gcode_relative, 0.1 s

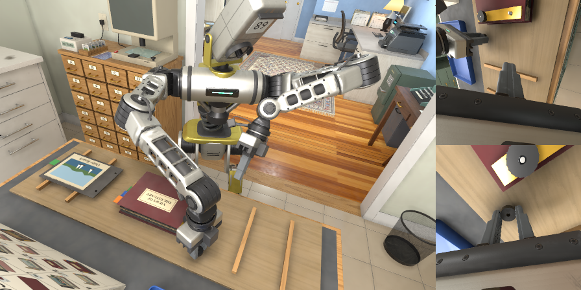R 564 -73 27, 0 0 -100, -72 70 0, 25. L 401 40 141, 47 -35 -81, -62 52 -59, 0. Base. Camera 912 -96 626, -80 10 -59, 6 99 9

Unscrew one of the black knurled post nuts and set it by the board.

T1 G91 G1 X-0.2 Y0.2 Z-1.1 A0.0 B0.0 C-0.2 S39.7
T2 G91 G1 X-4.6 Y-8.2 Z-2.5 A3.9 B-3.7 C-7.8 S0.0
